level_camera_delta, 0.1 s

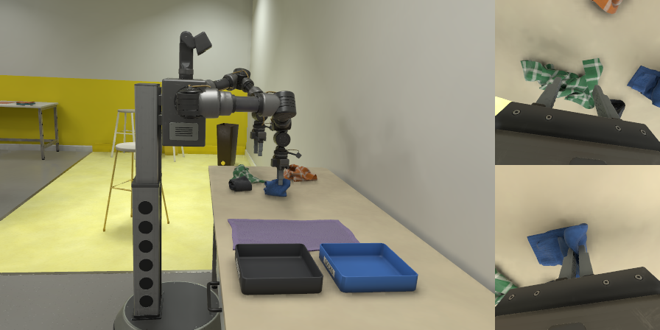R 177 495 1856, 1 100 -5, 25 -5 -97, 7. L 76 412 2151, 0 100 0, 31 0 -95, 60. Base. Camera 1385, 1 22 98, 100 -5 0

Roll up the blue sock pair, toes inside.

R495502513493494497498 L500500500 B500500500
